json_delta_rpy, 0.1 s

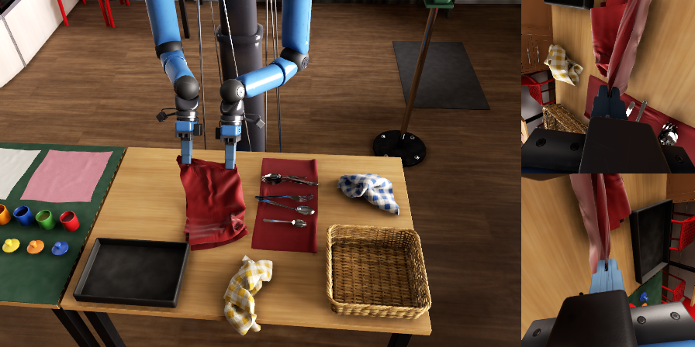R 463 -98 171, 59 0 -80, 80 0 59, 3. L 474 41 170, 60 -1 -80, -80 0 -60, 4. Base. Camera 1457 268 1156, -69 -9 -72, -10 99 -3

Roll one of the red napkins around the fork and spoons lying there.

{"right": {"position": {"x": -10.0, "y": 0.0, "z": -9.6}, "rotation": {"roll": -0.3, "pitch": 1.5, "yaw": -0.1}, "grip": 0.00}, "left": {"position": {"x": -10.0, "y": -0.7, "z": -9.6}, "rotation": {"roll": 0.0, "pitch": 1.5, "yaw": 0.0}, "grip": 0.00}}
